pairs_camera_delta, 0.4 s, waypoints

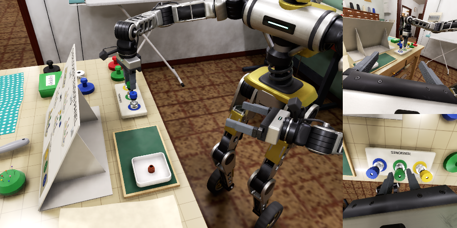R -157 -116 1057, -2 78 62, -55 -53 65, 35. L 187 0 765, -83 -30 47, 55 -40 73, 110. Base. Camera 656, 2 -78 -63

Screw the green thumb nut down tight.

R: position x=+0 y=+0 z=+0 rotation rx=+0.8 ry=-40.1 rz=-31.7 | L: position x=+0 y=+0 z=+0 | base forward=+0 left=+0 turn_left=+0.0
